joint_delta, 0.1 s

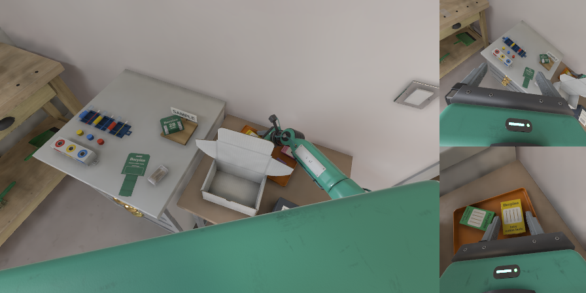R joints 13 28 -22 70 -112 36 -50, 646 -292 23, 59 45 -67, 60 -80 -1, 58. L joints -18 49 53 138 -108 87 13, 416 479 506, 76 -11 -64, -7 -99 9, 110. Torso joints 880. Base. Head -11 57. Camera 122 -13 837, 53 -11 -84, -20 -98 0

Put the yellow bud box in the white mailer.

R500500500501499501502497 B500500500 E500500
